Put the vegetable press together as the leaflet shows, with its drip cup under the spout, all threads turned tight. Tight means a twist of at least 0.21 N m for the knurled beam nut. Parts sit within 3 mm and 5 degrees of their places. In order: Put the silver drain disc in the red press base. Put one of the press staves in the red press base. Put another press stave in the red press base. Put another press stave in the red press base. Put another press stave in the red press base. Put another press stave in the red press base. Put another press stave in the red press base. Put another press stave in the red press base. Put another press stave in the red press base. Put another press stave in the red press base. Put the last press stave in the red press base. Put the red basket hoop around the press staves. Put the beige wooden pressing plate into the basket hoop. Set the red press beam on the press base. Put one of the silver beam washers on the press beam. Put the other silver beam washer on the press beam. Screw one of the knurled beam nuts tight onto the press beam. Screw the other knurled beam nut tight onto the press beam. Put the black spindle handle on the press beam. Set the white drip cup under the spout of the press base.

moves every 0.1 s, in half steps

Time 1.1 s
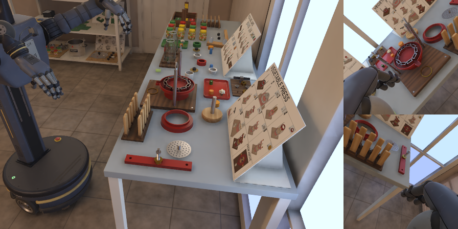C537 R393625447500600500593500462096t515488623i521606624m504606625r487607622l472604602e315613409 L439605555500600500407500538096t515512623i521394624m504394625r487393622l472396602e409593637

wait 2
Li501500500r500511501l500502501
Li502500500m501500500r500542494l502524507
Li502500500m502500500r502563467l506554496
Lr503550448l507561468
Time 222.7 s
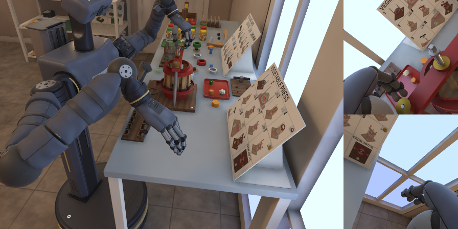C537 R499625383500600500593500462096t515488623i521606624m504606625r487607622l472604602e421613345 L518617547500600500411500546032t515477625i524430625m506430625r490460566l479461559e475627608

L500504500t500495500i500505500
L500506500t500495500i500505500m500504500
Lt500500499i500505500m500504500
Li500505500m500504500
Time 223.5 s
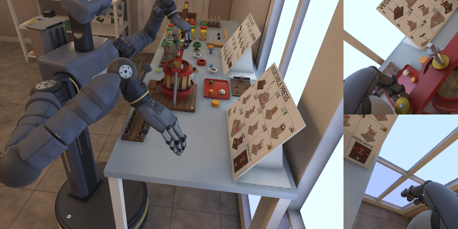C537 R499625382500600500593500462096t515488623i521606624m504606625r487607622l472604602e421613345 L517618547500600500411500546022t515472624i524435625m506436625r490460564l479461558e474628608

L500500500500528500500t503473490i498514495r500500497
L500500500500556500500t503473490i498515495m499512494r500500497l501499497
L500500500500568500500t501481494i499511497m499508497r500500497
L499500498500568500500t499480494i499512496r500500497l500500498
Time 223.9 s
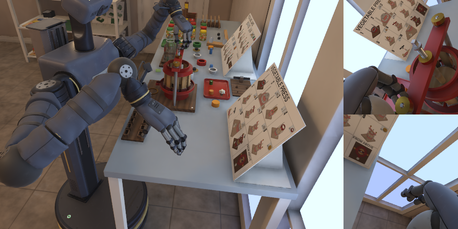C537 R499625382500600500593500462096t515488623i521606624m504606625r487607622l472604602e421613345 L518618547500600500437500577020t518471624i524435626m505437624r490460560l479460555e473629609

L499500498500568500500t498478493i498514496m500508497r500500497l500500498
L498500499500570500500t498475491i498516495m500509496l500500498
L498500499500570500500t498474490m500510496r500499498l500499498
L496500499500570500500t497474490i498517494
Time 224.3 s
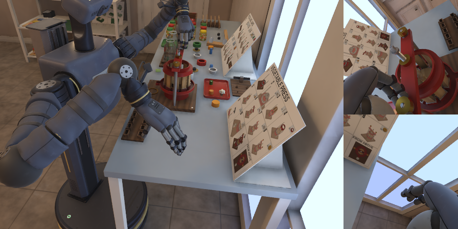C537 R499625382500600500593500462096t515488623i521606624m504606625r487607622l472604602e421613345 L518618547500600500483500599019t519471624i523434626m505439624r491459558l479460552e475626608

L496500499500570500500m501508496r499499499l500499499
L494500500500570500500t495475491i498518494m501507497r499499499l500499499
L494500500502572501500t493475491
L494498500502568501500t491475491r500499499
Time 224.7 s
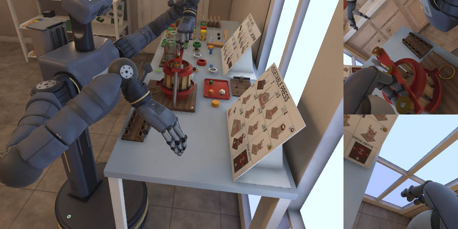C537 R499625382500600500593500462096t515488623i521606624m504606625r487607622l472604602e420613345 L519618547500600500534500594018t522470624i524434626m505440624r490458557l478459551e481620606

L492498500500542500500
L491498502500516500500t488475491m501505498r500499499
hold
Lt486475490
Lt494482494i498514496m501503498
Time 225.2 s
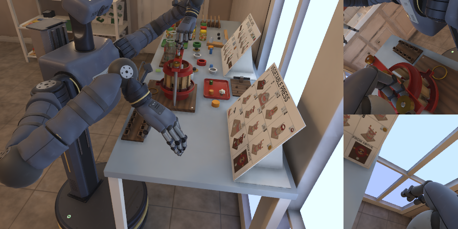C537 R499625382500600500593500462096t515488623i521606624m504606625r487607622l472604602e421613345 L519618547500600499544501590018t523470624i524434626m505441624r490457556l478459551e484618605

L495500503t496494498i500505499m500501499
L499500502500500500500t500501500i500499500m500499500
L499500502t499502500i500498500m500498500
L498500501500492500500t499503500i499497499m500496500
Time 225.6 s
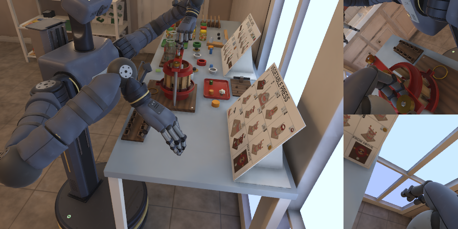C537 R499625382500600500593500462096t515488623i521606624m504606625r487607622l472604602e421613345 L519618547500600499544501590022t524472624i524431626m504440624r490457556l478459551e484618605

L493500502502454501500t499504500i500497499m500495500
L489498503504412501500t495507500i500495499m501489501r500502504l500500503
L491498502502394501500t494505500i500498500m501488501r500501504l500501503
L496498501500390500500t494503500m502490501r500502507l501502506
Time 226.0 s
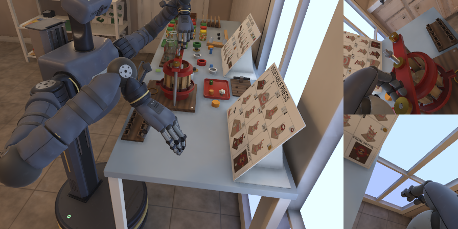C537 R499625383500600500593500462096t515488623i521606624m504606625r487607622l472604602e421613345 L517618547500600500481500598036t519478624i524427625m505428624r490459559l478459554e476624608

L500500500500390500500t496501500m501498501l500501504e471534508
L501500498500390500500r500501505
L501500498501390498500t498500500r500500502l500500502
L501500498501398498500r500500502
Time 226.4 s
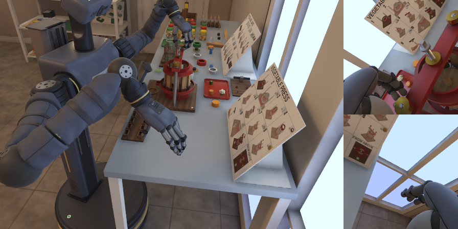C537 R499625382500600500593500462096t515488623i521606624m504606625r487607622l472604602e421613345 L518619547500600501414500552036t515479624i524427625m506427625r490460565l478460558e472628609

L501498498498436499500
Ll501500501
hold
L499500502500500500500
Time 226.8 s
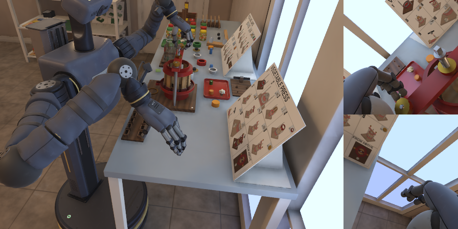C537 R499625382500600500593500462096t515488623i521606624m504606625r487607622l472604602e421613345 L518618547500600500406500535036t515479624i524428625m506427625r490460566l479460559e473626609

Ll500501501
Lt500497500i500504500m500504500
Lt500496500m500505500
Lt500496500i500505500m500505500
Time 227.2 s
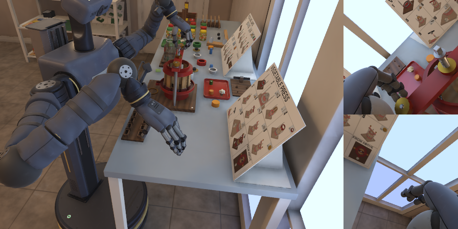C537 R499625382500600500593500462096t515488623i521606624m504606625r487607622l472604602e421613345 L518618547500600500406500535030t515476624i524431625m506431625r490460566l479461560e473626609

Lt500497500i500505500m500505500
Lt500497500i500505500m500505500
Lt500502500i500505500m500505500
Lt499500500i500501500m500501500
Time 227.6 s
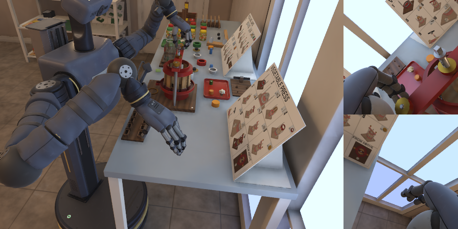C537 R499625382500600500593500462096t515488623i521606624m504606625r487607622l472604602e421613345 L518618547500600500406500535025t515476624i524436626m506436626r490460566l479461560e473626609

Lt501489498i499504499m500504498r500500499l500499499
Lt502478494i498509497m500509496r500500497l501500497
Lt503472491i498513495m500513494l501500497
Lt502475491r500500497l501499497
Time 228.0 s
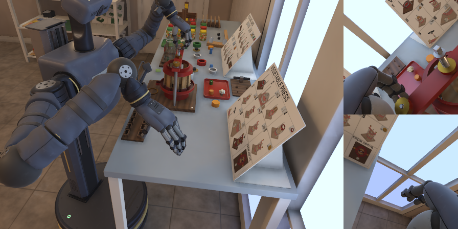C537 R499625382500600500593500462096t515488623i521606624m504606625r487607622l472604602e421613345 L518618547500600500406500535021t516472624i523437625m507436625r490460563l479461557e473626609

Lt502474491i498514495m499514494r500500497l501500497
L500500500500504500500r500500497l500500498
L500500500500524500500r500500497l500500498
L500500500500546500500t501474491r500499497l500500498
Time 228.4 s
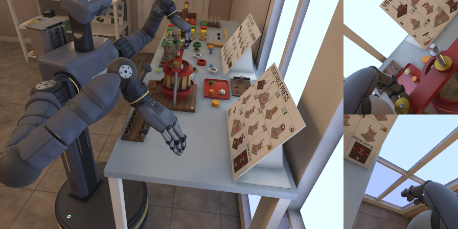C537 R499625382500600500593500462096t515488623i521606624m504606625r487607622l472604602e421613345 L518618547500600500411500546021t518473624i523437625m506438625r490460560l479460554e472626609

L498500499500556500500
L498500499500554500500t498473490m500511495r500499498l500499498
L497500497500534500500
L495498496t496474491i499516495m500509496r499499499
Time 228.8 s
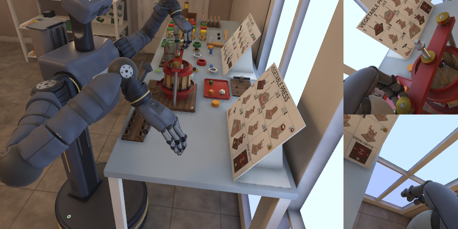C537 R499625383500600500593500462096t515488623i521606624m504606625r487607622l472604602e421613345 L518618547500600500429500571019t519472624i523435625m505440624r490459557l478460552e471628609

L495498496500504500500
Lt495475491r500499499l500499499e507502496
hold
hold
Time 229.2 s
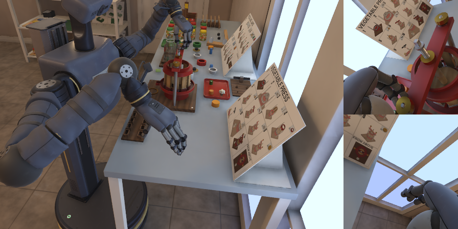C537 R499625383500600500593500462096t515488623i521606624m504606625r487607622l472604602e420613345 L518618547500600500430500571019t518472624i523435625m505440624r490458556l478459551e472628609

Lt495475491r499498499
L495498496500506500500
L495500496500534500500
L495500496500558500500
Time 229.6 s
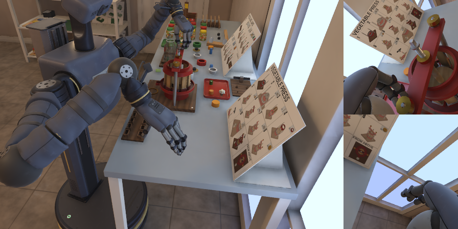C537 R499625382500600500593500462096t515488623i521606624m504606625r487607622l472604602e420613345 L518618547500600499442501581019t518471624i523434626m505441624r489457556l478458551e472628609

L493498496502544501500t494475490m501507497
hold
L493498496500506500500
Lt492475491i497518494m501505498
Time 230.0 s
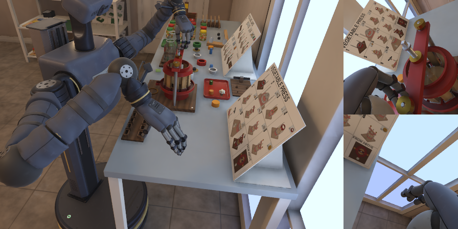C537 R499625383500600500593500462096t515488623i521606624m504606625r487607622l472604602e420613345 L518618547500600499453501588019t519471624i525434626m505441624r489457556l478458551e472627609

hold
Lt496482494i498514496m500504498
L496500499t497493498i500505499m500502499
L499500502500500500500t500501500i500499500m500499500
Lt499502500i500498500m500498500
L500500500t499503500i500497500m500496500
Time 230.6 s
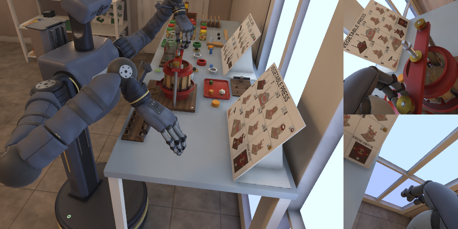C537 R499625382500600500593500462096t515488623i521606624m504606625r487607622l472604602e420613345 L519618548501600499452501588022t520473624i525431626m505440624r489457556l478458551e472628609

Lt499504500i500497500m500495500
L500496500t498509500i499493499m501486500r500502504l500501504
L502478501t497506500i499495499m501488501r500501503l500501503
L512466501501502498500t497497500i499503500m501498501r500502506l501502506
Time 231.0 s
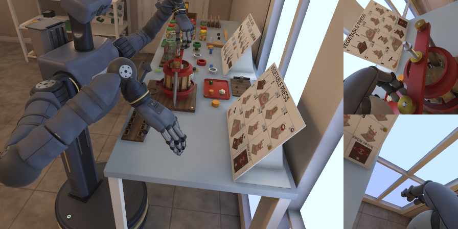C537 R499625382500600500593500462096t515488623i521606624m504606625r487607622l472604602e420613345 L519616548500600499453501588039t518480624i524425625m505428625r490458559l478459554e473626609

L548494506504510493500i500506500r500500504l501500503
L586532513506518487500r500500504l500500503
L605552518507522483500t499498500r500500502l500500502
L611558520508522481500r500500502
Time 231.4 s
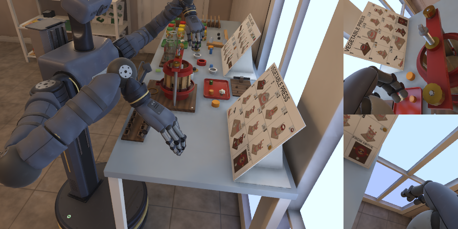C537 R499625382500600500593500462096t515488623i521606624m504606625r487607622l472604602e420613345 L535620550508600503463501593028t516475624i524431625m506431625r490458563l478460558e477623608

L611558518506522481500
L610556517506524481500r500500501l501500501
L610556517506524481500r500501501
L611558520504522480500
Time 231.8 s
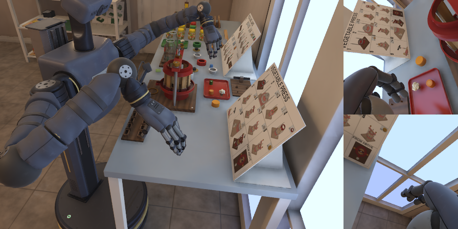C537 R499625382500600500593500462096t515488623i521606624m504606625r487607622l472604602e420613345 L560633554522598504480500598028t515475624i524431625m506431625r490459565l479460559e483619605

L611558520502522480500r500501501
L611558520502524480500
L611558520502524480500e558476459
L609558519502522480500
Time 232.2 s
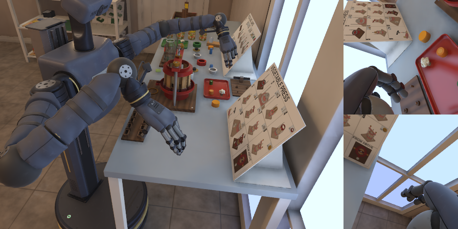C537 R499625382500600500593500462096t515488623i521606624m504606625r487607622l472604602e420613345 L584646559535594500498501600028t515475624i524431625m506431625r490460566l479460559e495615598

L605554518500520479500
L593556517499518481500
L561554512500512487500
L528550504500506494500
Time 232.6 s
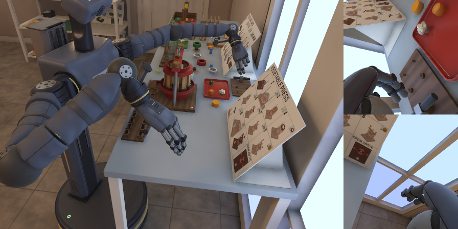C537 R499625382500600500593500462096t515488623i521606624m504606625r487607622l472604602e421613345 L604657562545589494511501599028t515475624i524431625m506431625r490460566l479460559e510615585

L508530502501502496500
hold
L500500500
hold
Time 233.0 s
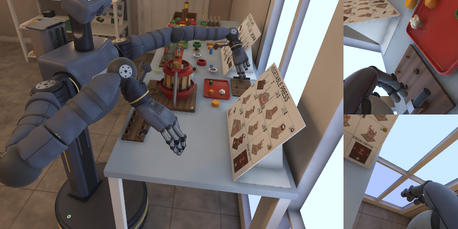C537 R499625382500600500593500462096t515488623i521606624m504606625r487607622l472604602e421613345 L605661562547588494512500599028t515475624i524431625m506431625r490460566l479460559e511617584

L500502500
L500508500
L498518499
L498524499
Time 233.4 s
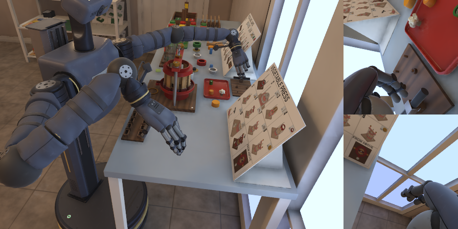C537 R499625382500600500593500462096t515488623i521606624m504606625r487607622l472604602e421613345 L605663562547588494512500599028t515475624i524431625m506431625r490460566l479460559e511618584

L500524500t500498500i500503500m500503500
L500514500t500496500i500505500m500505500
Lt500496500i500505500m500505500
Lt500496500i500505500m500505500
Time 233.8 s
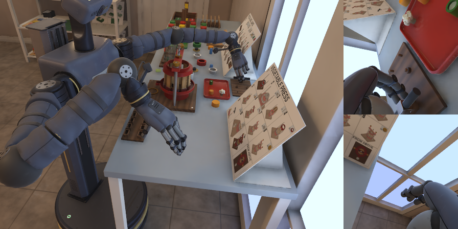C537 R499625382500600500593500462096t515488623i521606624m504606625r487607622l472604602e421613345 L605667562547588494512500599021t515471624i524436625m506436625r490460566l479460559e511619584

Lt500496500i500505500m500505500
L500500500i500505500m500505500
Lt500501500i499501500m500501500
Lt500496499i499502499m500502499
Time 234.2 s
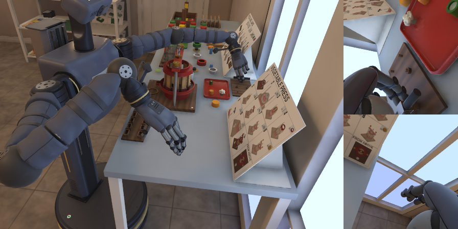C537 R499625382500600500593500462096t515488623i521606624m504606625r487607622l472604602e421613345 L605667562547588494512500599016t515470625i524439626m506439626r490460566l479460559e511619584

Lt501491497i499504498m500503498r500500497l500500498
Lt501488496i499505498m500504497
Lt501489497m500504498r500500497l501500497
Li499506498m500506498r500500497
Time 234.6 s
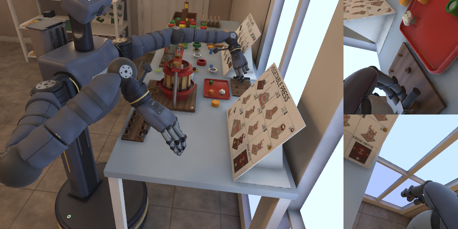C537 R499625382500600500593500462096t515488623i521606624m504606625r487607622l472604602e421613345 L605667562547588494512500599014t515468624i524439625m506439625r490460563l479460557e511619584

L500496500l501499498
L497480495r500500497l500500498
L495460488500498500500m500505498l500500498
L487436465500490500500r500499497l500500498
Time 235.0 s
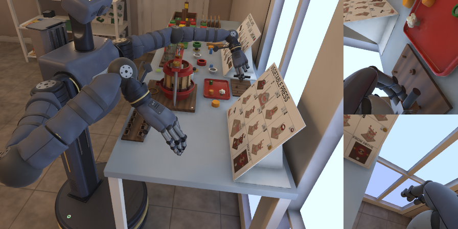C537 R499625382500600500593500462096t515488623i521606624m504606625r487607622l472604602e421613345 L604663561547588495512500599014t515468624i524440625m506440625r490460560l479460554e510618585

L478420439500484500500e471464529
L471414423500480500500i499505499r500499498l500499498
L467420413500478500500
L465430404500476500500
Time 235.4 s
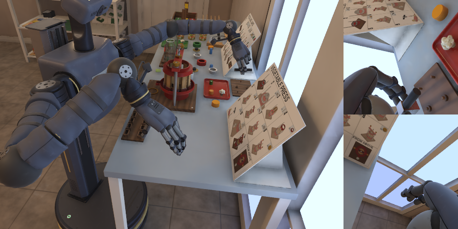C537 R499625382500600500593500462096t515488623i521606624m504606625r487607622l472604602e421613345 L599645545547588502497500600014t515468624i524439625m507440625r490459557l478459552e504611590

L465438400498474499500t500490497r500499499l500499499
L462446395498474499500
L461452393498472501500e509464482
L461456393499472502500r500499499e517454470
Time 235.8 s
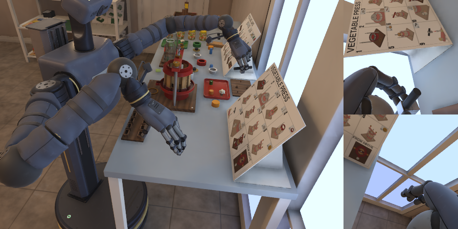C537 R499625382500600500593500462096t515488623i521606624m504606625r487607622l472604602e421613345 L591633523546588511477500597014t515468624i524440625m507440625r490458556l478458551e504605589

L463460400500474500500e521454462
L471468421498478499500e518462466
L480478446498486499500e512470472
L489488474500492500500e507484483
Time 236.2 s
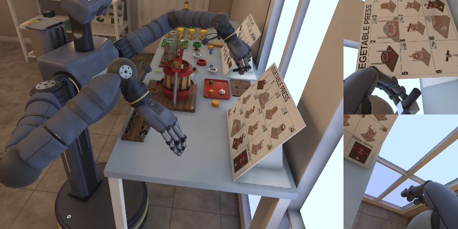C537 R499625382500600500593500462096t515488623i521606624m504606625r487607622l472604602e421613345 L584626505544588518462500593014t515468624i524440625m507440625r490457556l478458551e508596582

hold
L500500500
hold
hold
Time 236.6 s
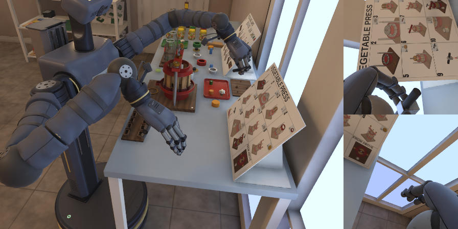C537 R499625382500600500593500462096t515488623i521606624m504606625r487607622l472604602e421613345 L584626505543588519461500592014t515468624i524440625m507440625r490457556l478458551e508596581

B500500506
B500500519
B500500534
R503498505 L500500506 B500500547
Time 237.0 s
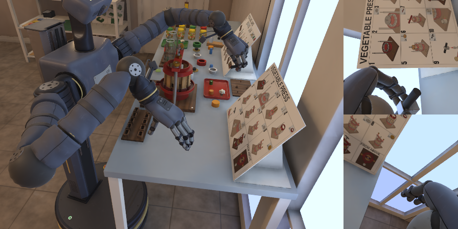C537 R506625389500600500595500469096t515488623i521606624m504606625r487607622l472604602e428613346 L582626517542588522454500589014t515468624i524440625m507440625r490457556l478458551e503596586

B500500558
B500500566
R499500502 L498498501 B500500570
L498498501 B500500572
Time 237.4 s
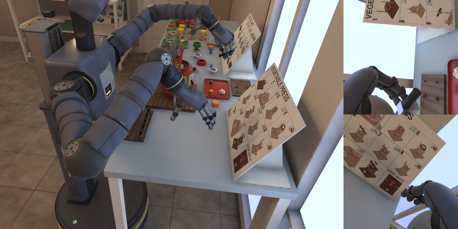C537 R524625410500600500599500489096t515488623i521606624m504606625r487607622l472604602e455613352 L572626551537588530437500578014t515468624i524440625m507440625r490457556l478458551e482596602

B500500571
B500500567
B500500559
R499500498 B500500549
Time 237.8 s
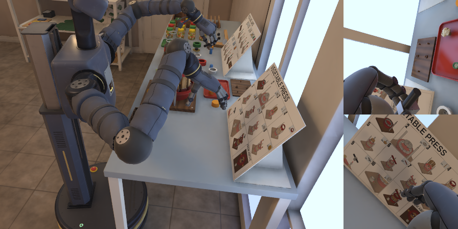C537 R536625434500600500600500509096t515488623i521606624m504606625r487607622l472604602e481613363 L556626582530588536423500564014t515468624i524440625m507440625r490457556l478458551e456596614

L501498496 B500500537
R499500496 B500500524
L501500496
R499500496 L502500494 B493500501
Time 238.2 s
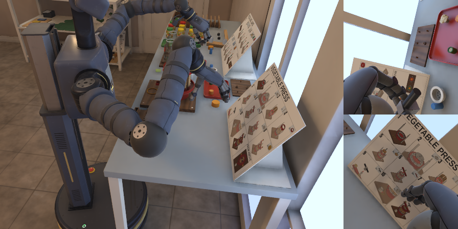C537 R538625441500600500599500515096t515488623i521606624m504606625r487607622l472604602e490613369 L550626590528588538420500559014t515468624i524440625m507440625r490457556l478458551e446596617

B479500499
L494494498 B465500499
B454500499
B446500499
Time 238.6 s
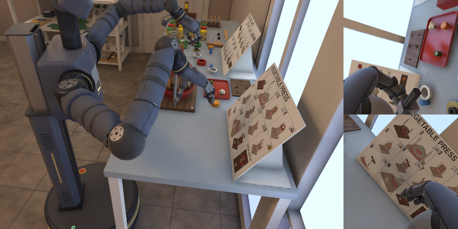C537 R522625438500600500599500515096t515488623i521606624m504606625r487607622l472604602e476613367 L533626587528588538420500559014t515468624i524440625m507440625r490457556l478458551e433596615

B442500499
B442500499
B446500499
B455500499
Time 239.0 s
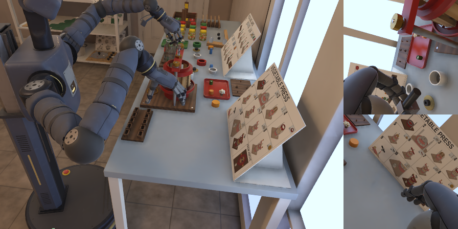C537 R497625434500600500599500514096t515488623i521606624m504606625r487607622l472604602e452613363 L509626583528588538420500560014t515468624i524440625m507440625r490457556l478458551e408596611

B466500500
B480500500
hold
hold
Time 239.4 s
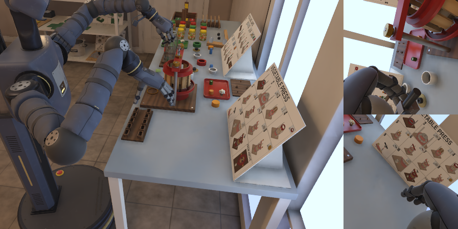C537 R490625433500600500599500514096t515488623i521606624m504606625r487607622l472604602e441613362 L502626582529588538420500560014t515468624i524440625m507440625r490457556l478458551e399596610

hold
hold
hold
hold
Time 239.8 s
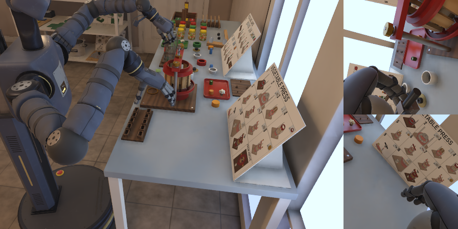C537 R490625433500600500599500514096t515488623i521606624m504606625r487607622l472604602e442613362 L502626582528588538420500560014t515468624i524440625m507440625r490457556l478458551e399596610

hold
L505488483500496500500
L506472464500492500500
L510454438500486500500
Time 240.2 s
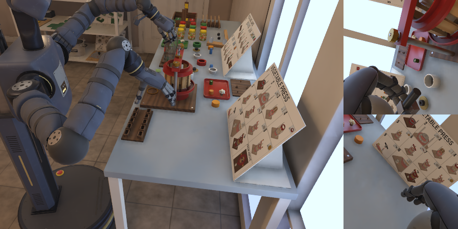C537 R491625434500600500599500514096t515488623i521606624m504606625r487607622l472604602e442613362 L503622577526588539417500556014t515468624i524440625m507440625r490457556l478458551e401594608

L515440419499482502500
L521434408499478502500e551432438
L522432404500478500500e550428427
L518432401500478500500e551434419
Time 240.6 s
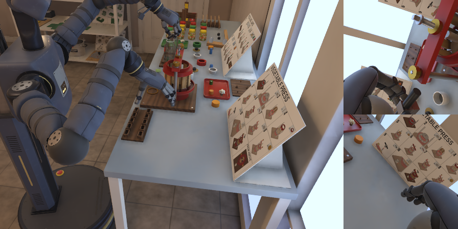C537 R491625433500600500599500514096t515488623i521606624m504606625r487607622l472604602e442613362 L508608557519589542409500542014t515468624i524440625m507440625r490457556l478458551e412580595

L518434401500478500500e552440409
L521440398500476500500e550446400
L523450394500476500500e548454391
L521468392500476500500e545466388
